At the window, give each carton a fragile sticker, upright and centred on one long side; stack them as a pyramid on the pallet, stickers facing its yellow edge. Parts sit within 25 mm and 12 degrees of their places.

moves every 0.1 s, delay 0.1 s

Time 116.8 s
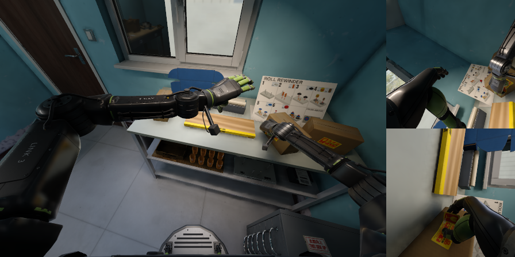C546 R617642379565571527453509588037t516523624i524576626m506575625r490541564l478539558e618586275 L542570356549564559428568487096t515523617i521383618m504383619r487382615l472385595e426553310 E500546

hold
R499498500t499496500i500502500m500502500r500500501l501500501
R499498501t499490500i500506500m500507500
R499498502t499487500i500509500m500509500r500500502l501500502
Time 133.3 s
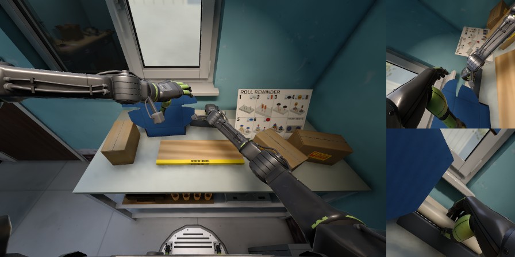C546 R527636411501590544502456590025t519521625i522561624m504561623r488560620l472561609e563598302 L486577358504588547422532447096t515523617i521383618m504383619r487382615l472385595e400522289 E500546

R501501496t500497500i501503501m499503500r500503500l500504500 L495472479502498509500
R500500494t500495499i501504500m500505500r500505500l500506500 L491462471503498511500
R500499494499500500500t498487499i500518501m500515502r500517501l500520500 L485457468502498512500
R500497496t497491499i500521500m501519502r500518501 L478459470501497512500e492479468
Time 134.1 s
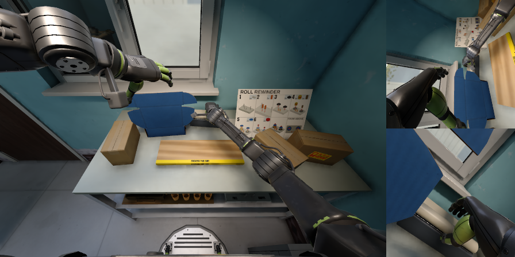C546 R527628409501590543503457590056t516511624i521583625m504582625r487582621l472584609e567597302 L464555343480587544419511442096t515523617i521383618m504383619r487382615l472385595e389513268 E500546

R522463485498509501500 L460528525491502495500
R535471475497514502500 L463532522493504496500
R541476469497516502500 L464535518494506497500
R541477468497516502500 L464535515495508498500
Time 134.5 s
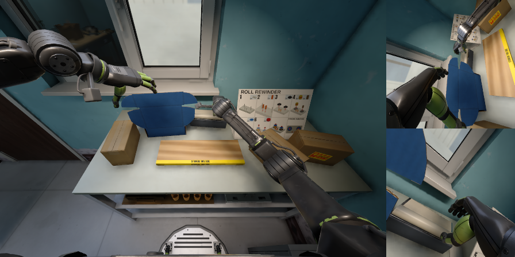C546 R540615400507592539520460590054t515512624i521581625m504581625r487582621l472584609e577598299 L447570353488593534416509446096t515523617i521383618m504383619r487382615l472385595e382527268 E500546

R539479467497517502500 L463536512496509499500
R538480465496517502500e521500492 L463538510497510499500e493524501
R537481463496516502500 L463539509498512500500
R536481461496515502500 L464539507498513501500
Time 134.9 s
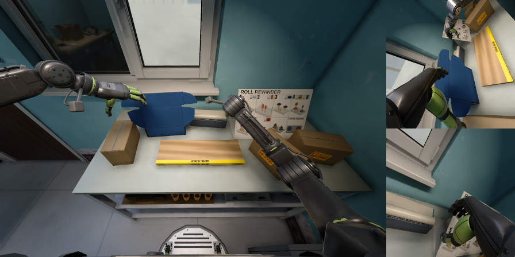C546 R556606385512594533542465584054t515512624i521581625m504581625r487582621l472584609e587598295 L431586358495595530409508459096t515523617i521383618m504383619r487382615l472385595e378538268 E500546

R535482459495515502500 L464540505499513501500
R534484458495514502500 L465540503499514501500
R534487457495514503500 L465540502499514502500
R534492459494514503500e519498488 L468537502500514502500e506515514
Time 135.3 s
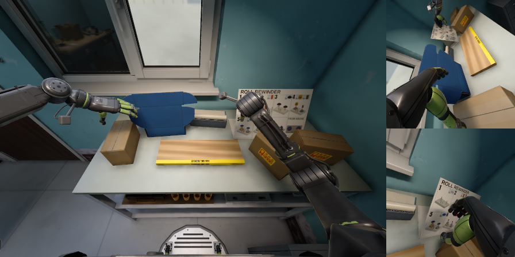C546 R568600370515596526558471576054t515512624i521581625m504581625r487582621l472584609e592599291 L417602359500596528403507475096t515523617i521383618m504383619r487382615l472385595e378546270 E500546

R531497468495512502500e517497490 L478526501501510501500e506509512
R525501477496509502500e522489491 L488514500500506501500
R522503481496508502500e539465492 L494507499500504501500
R526505480495509502500e541459490 L495505499500503501500
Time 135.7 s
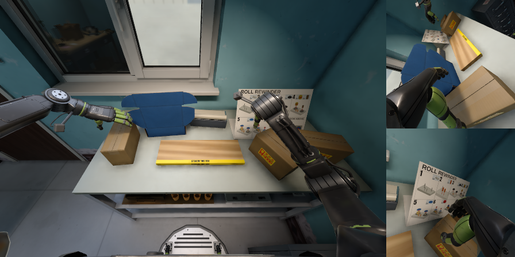C546 R581599356514597517571478567054t515512624i521581625m504581625r487582621l472584609e606592285 L409613360502596528401506488096t515523617i521383618m504383619r487382615l472385595e380551275 E500546

R535512476493512503500e534472482 L497504498
R540519475493513505500e527485476
R544524478493514505500e522494474
R541526482493513505500e516499477
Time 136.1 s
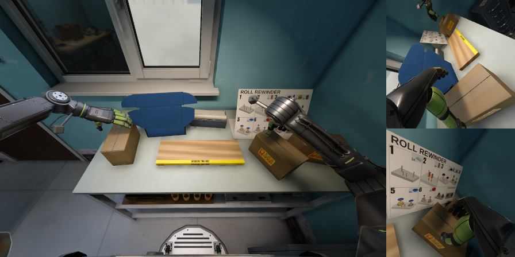C546 R596607346511599505583488554054t515512624i521581625m504581625r487582621l472584609e619584276 L407614360502596527401505490096t515523617i521383618m504383619r487382615l472385595e380552275 E500546

R532521488494509504500
R521514493496506502500
R509507496
R502501498
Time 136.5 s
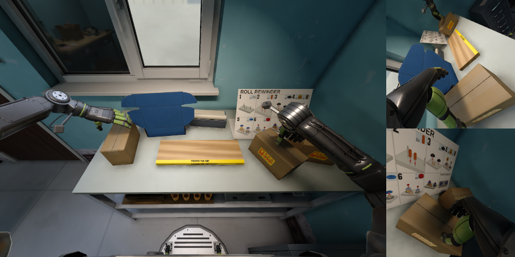C546 R606613343507600498589495546054t515512624i521581625m504581625r487582621l472584609e622584270 L407614360502596527401505490096t515523617i521383618m504383619r487382615l472385595e380551275 E500546

hold
hold
hold
Rt500493501i500509499m500504500r500501500
Rt498477499i500526495m500518498r500510499l500504499
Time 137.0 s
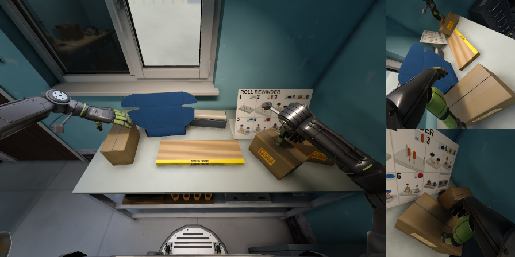C546 R606613343507600498589494546057t515510625i521584625m504582625r487582621l472584609e622584270 L407614360502596527401505490096t515523617i521383618m504383619r487382615l472385595e380551275 E500546

Rt499464492i500537489m500535492r500524497l499515495
Rt500464484i500534486m500541485r500535491l498528487
Rt499474484i500523486m500527487r500533487l498531481
Rt499487489m500515491r500521489l498524481
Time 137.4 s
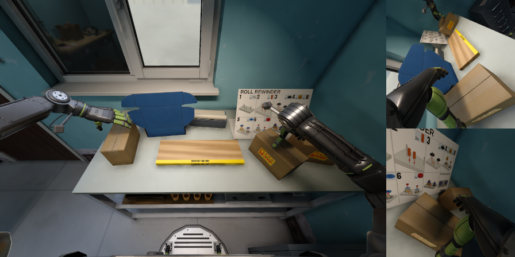C546 R606613343507600498588494546096t514472615i521622613m504621615r487612616l471607601e622584270 L407614360502596527401505490096t515523617i521383618m504383619r487382615l472385595e380551275 E500546

Rt501494494m500506496r500512492
Rr500507495
R501501500t502504504i500494506m500493506r500494506l502495505
R502505502500501500500t501512509i500488510m500488510r500489509l502495505
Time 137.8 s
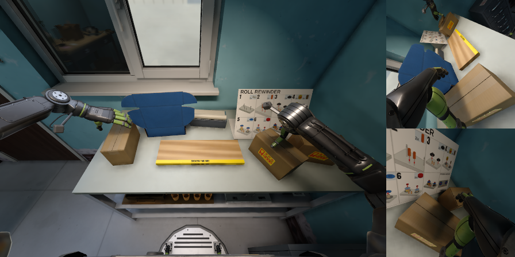C546 R606613343507600498588494546096t515465608i521628608m504629610r487628607l470621588e622584270 L407614360502596527401505490096t515523617i521383618m504383619r487382615l472385595e380551275 E500546

R503511503500502500500t500512509i500489509m500489509l502495505
R505519504500502500500t500504503i500500499m500500499r500497502l500499501
R505523505500502500500t500503501i500500499m500500498r500498501l500499501
R504522503500502500500t500498498i500498502m500498501r500499501
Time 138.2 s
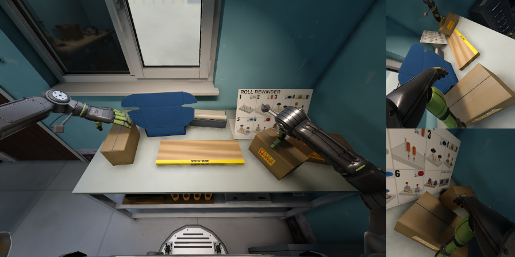C546 R608621345507600498590494544096t515474616i521621614m504621615r487619614l472615594e621587270 L407614360502596527401505490096t515523617i521383618m504383619r487382615l472385595e380551275 E500546

R501520500t500501500i500498502
R500516499t500501502i500497503
R500512499t500504502i500499500m500500499
R500506499t500509504i500496502m500499500
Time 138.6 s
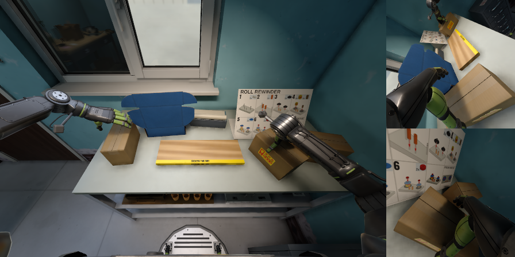C546 R608628345507600498590494543096t515476617i521618617m504618618r487618615l472615595e620589269 L407614360502596527401505490096t515523617i521383618m504383619r487382615l472385595e380551275 E500546

Rt500501500i500499501m500500501
Rt500503501i500497501m500499501r500498501l500497503
Ri500498501r500495503l500495504
Rt500501501i500497502m500495503r500495503
Rt500501502i500499502m500496503r500495503l500496503
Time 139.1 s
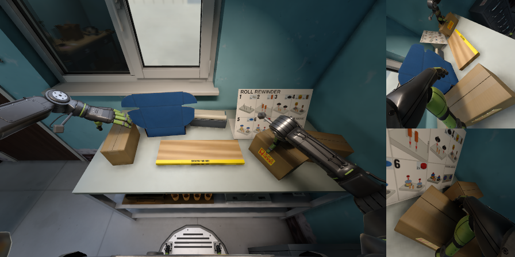C546 R608629345507600498590494543096t515481618i521614618m504617619r487615617l472611598e620589269 L407614360502596527401505490096t515523617i521383618m504383619r487382615l472385595e380551275 E500546

Ri500498502m500496503r500495503l500496503
Rt500499500i500496503m500496503r500495503l500493505
Rt500497498i500498501m500496503r500495502
Ri500499500m500495503r500495501l500496503
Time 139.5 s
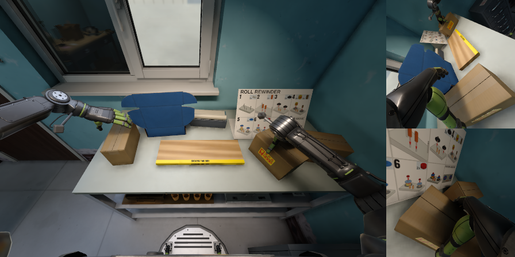C546 R608629345507600498590494543096t515480619i521613621m504611623r487608621l472604602e620589269 L407614360502596527401505490096t515523617i521383618m504383619r487382615l472385595e380551275 E500546

Rm500494502r500495500l499500500
Rm500494501r500494500l500502499
Rm500495500r500498500
Rm500495500r500500501
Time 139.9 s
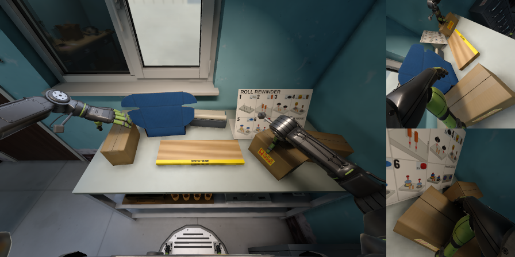C546 R608629345508600498590494543096t515478617i521612620m504605625r487603621l472603603e620589269 L407614360502596527401505490096t515523617i521383618m504383619r487382615l472385595e380551275 E500546

Rm500495500
Rt500505502i500498501m500499500r500499500
Rt500510504i500495502m500498501r500499500l500499500
Rt500514505i500493503m500496501r500499500l500499501
Rt500510503m500494501r500496501l499501500
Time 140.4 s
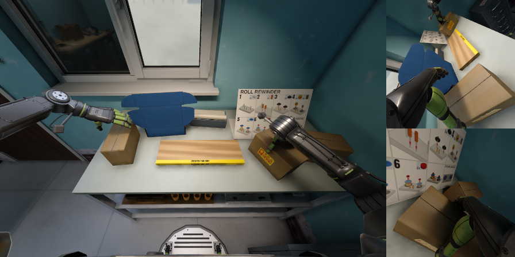C546 R608629345507600498590495543096t515483620i521610622m504604625r487604621l473604602e620589269 L407614360502596527401505490096t515523617i521383618m504383619r487382615l472385595e380551275 E500546

R501500499t499508502i500493502m500490500l499502499
Rl499500500
Rl500499501
Rt498506501l500499501
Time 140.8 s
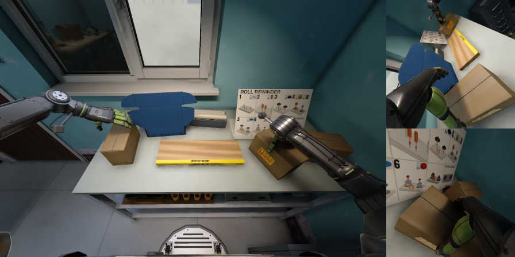C546 R608629345507600498590495543096t516486621i521609622m504604625r487604622l472604603e620589269 L407614360502596527401505490096t515523617i521383618m504383619r487382615l472385595e380551275 E500546

R500498499
R500491499
R499481499500499500500
R497469501501496500500 L500498499
R492464503501492500500t496505501m501490501r501495501l500499500
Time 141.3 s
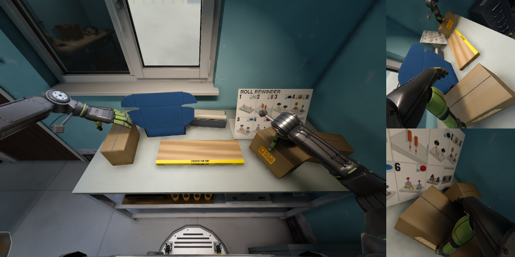C546 R607624345507600497590495544096t516486621i521608622m504604625r487604622l472603603e620588270 L407614360502596527401505490096t515523617i521383618m504383619r487382615l472385595e380551275 E500546

R486469505500487500500e501488508
R482477507500484500500
R479483507500482500500
R476485506501481500500
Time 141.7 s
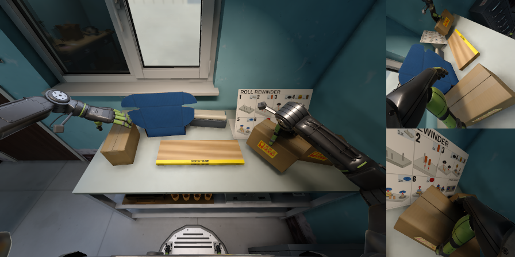C546 R600613348507600499577495564096t516486621i521608622m504603625r488603622l472601604e621584272 L407614360502596527401505490096t515523617i521383618m504383619r487382615l472385595e380551275 E500546

R474487505501481500500
R470488504500482500500
R465489502500482500500
R460492500500482501500
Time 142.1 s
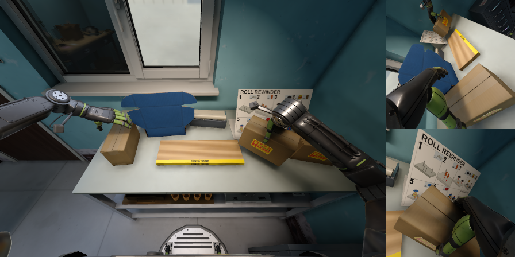C546 R587608351508600501556494582096t516486621i521608622m504603625r488603622l472601604e619584276 L407614360502596527401505490096t515523617i521383618m504383619r487382615l472385595e380551275 E500546

R455497497500483501500
R451500494500485500500e486506516
R448503492501486500500t496505501i500494503m500490501r500494501
R449504493501487500500
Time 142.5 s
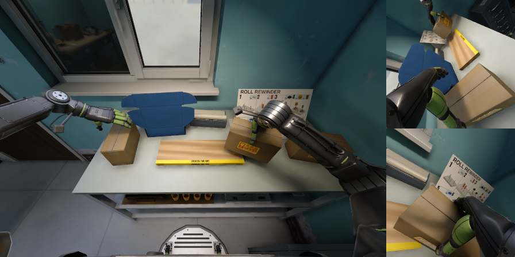C546 R569608349507600503538495592096t516486621i521608622m504603625r488603622l472601604e615586280 L407614360502596527401505490096t515523617i521383618m504383619r487382615l472385595e380551275 E500546

R449504497500485501500
R453502502500483501500
R460500506500483500500
R468498509500484500500
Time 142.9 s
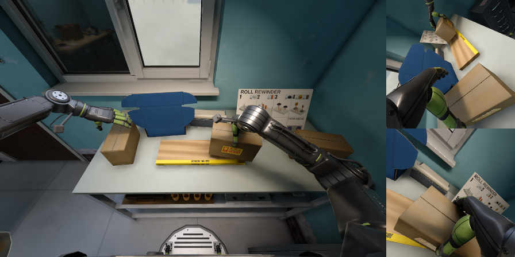C546 R546611350506600505513495599096t516485621i521609622m504602626r487602622l472601604e604590289 L407614360502596527401505490096t515523617i521383618m504383619r487382615l472385595e380551275 E500546

R479497508500487501500
R488497505500491501500
R496497502
hold
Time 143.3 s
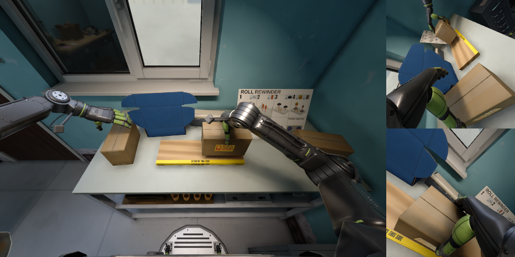C546 R539610353505600505499495600096t516485621i521609622m504602626r487602622l472601604e601590291 L408614360502596527401505490096t515523617i521383618m504383619r487382615l472385595e380551275 E500546

hold
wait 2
R502498499
hold
Ri501492502m501491500r501495501l498502499
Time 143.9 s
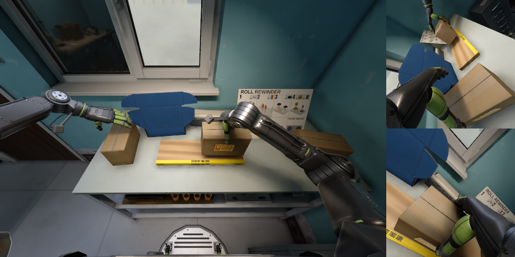C546 R539610353505600505499495600096t516485621i521609622m504602626r487602622l472601604e601590292 L407614360502596527401505490096t515523617i521383618m504383619r487382615l472385595e380551275 E500546

hold
hold
R501500499i500495502l499500500
R501507501
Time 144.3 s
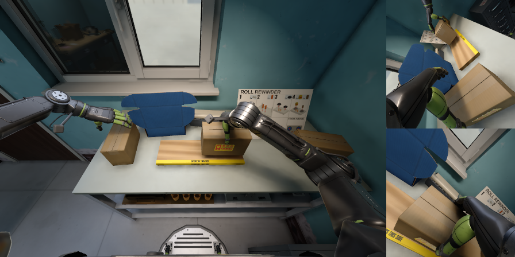C546 R540610353505600505499495600096t516485621i522607623m504602626r488602622l472602604e601590291 L407614360502596527401505490096t515523617i521383618m504383619r487382615l472385595e380551275 E500546

R502515503e501503497
R502520504
R502521503
R501517501
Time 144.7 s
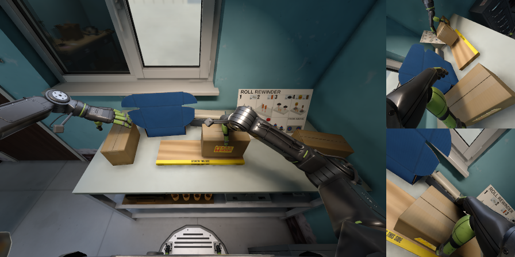C546 R540618355505600505499495600096t516485621i522609622m504602626r488602622l472601604e601593289 L407614360502596527401505490096t515523617i521383618m504383619r487382615l472385595e380551275 E500546

R500511500
R500504499
hold
hold
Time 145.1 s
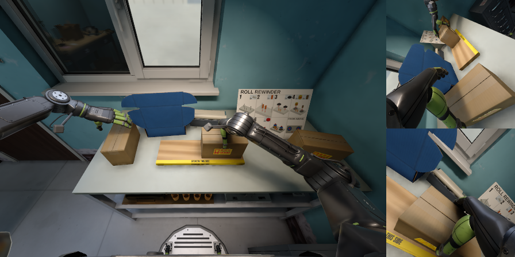C546 R540622355505600505499495600096t516485621i522609622m504602626r488602622l472601604e601594289 L407614360502596527401505490096t515523617i521383618m504383619r487382615l472385595e380551275 E500546

hold
R501501499t497505501i500495502m500493501r500496501l500501500 L500502499
Rt499502500i500498500m500498500r500499500 L499507498
Rt500499499i500501499m500501500r500501500 L499513498
Rt500497498i500503498m500503500r500503500l500502499 L498518498
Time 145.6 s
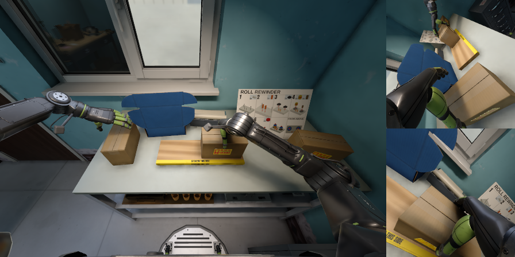C546 R540622356505600505499495600096t516484620i522609622m504603626r488603622l472602603e601594289 L407616360502596527401505490096t515523617i521383618m504383619r487382615l472385595e380553276 E500546

Rt501495498i500506497m500505499r500505499l500503498 L499518498
R502499499t500492496i500507496m500514493r500511494l500510493 L500516498
R502492499t500492495m500512493 L501515498
R501483499t498496497i499502499r500509495l500507495 L501513498
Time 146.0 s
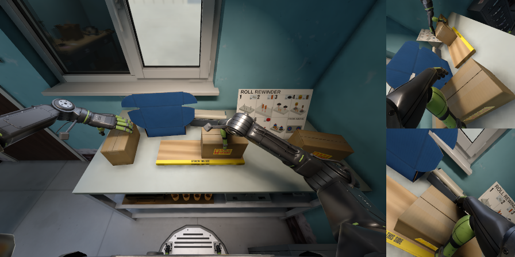C546 R540622355505600505499495600096t516478618i522614619m504610624r488609620l472606601e601594289 L406623360502596527401505490096t515523617i521383618m504383619r487382615l472385595e381556276 E500546

R500471499t499502501l500504496 L501511498
R500463499t501503502 L500508499
R501467499 L500503499
R501477499t500500501 L501500499
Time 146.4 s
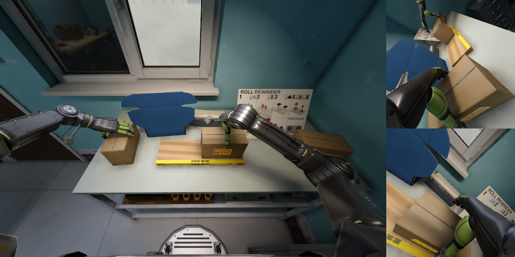C546 R540610355505600505499495600096t516477616i521617618m504618618r488618615l473612597e600589293 L406629360502596527401505490096t515523617i521383618m504383619r487382615l472385595e381559277 E500546

R502488499t499500500
Rt499500500
R501499499
R501499499
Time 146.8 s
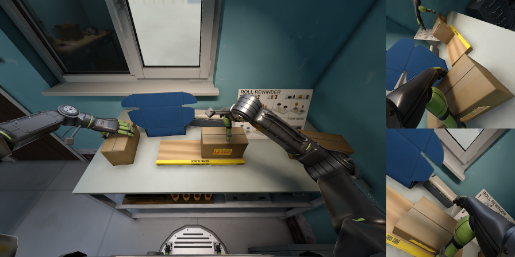C546 R540606355505600505499495600096t515477617i521617618m504618618r488618615l473612597e600588294 L406629359502596527401505490096t515523617i521383618m504383619r487382615l472385595e381559277 E500546

hold
hold
L501498499
L502498499
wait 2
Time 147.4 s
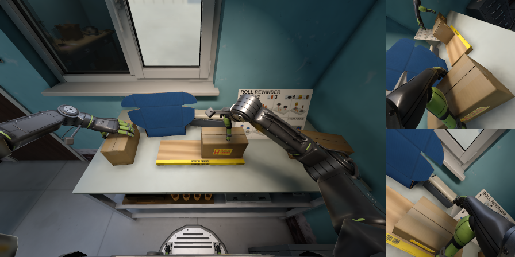C546 R540606355505600505499495600096t515477617i521617618m504618618r488618615l473612597e600588294 L406629359502596527401505490096t515523617i521383618m504383619r487382615l472385595e381559277 E500546

L501498499
hold
Lt500495503i500505503m500505503r500506503l500505504
hold
Li500505503m500505503r500505503l500505504
Lt501500500i500504503m500504503r500504503l500504503
Lt500503498i500499500m500504503l500507505
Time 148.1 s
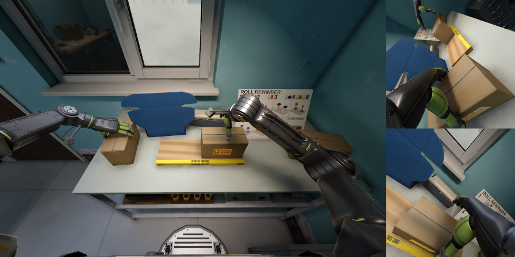C546 R540606355505600505499495600096t515477617i521617618m504618618r488618615l473612597e600588294 L406629360502596527401505490096t515519619i521388620m504388622r487388618l472391599e381558277 E500546

Lm500505503r500505503l500507504
Li500500499m500506501r500505502
Lm500506500r500506501
Lm500505500r500505500l500499500
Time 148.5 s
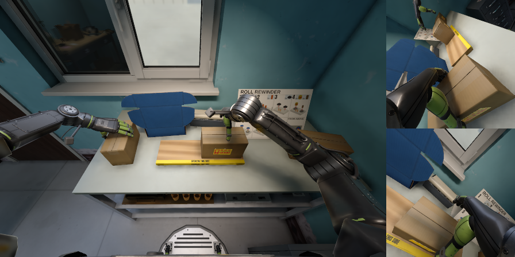C546 R540606355505600505499495600096t515477617i521617618m504618618r488618615l473612597e600588294 L406629360502596527401505490096t515522617i521387620m504394625r487394622l472399604e381558277 E500546

Lt500496502i500503502m500501501r500502500
Lt500491503i500506502m500501501
Lt500487505i500508503m500503501r500502501
Lr500503501
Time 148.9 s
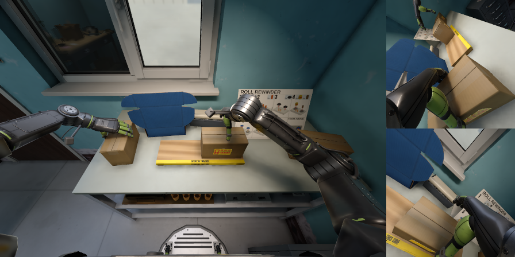C546 R540606355505600505499495600096t515477617i521617618m504618618r488618615l473612597e600588294 L406629360502596527401505490096t515519619i521390622m504396625r487396621l472397603e381558277 E500546

Lt501491502i500506502m500506500r500504501l500502501
Lt501492502i500507503m500507501
Lt500493502
hold
R506499499500501500500 L500495497501499500500
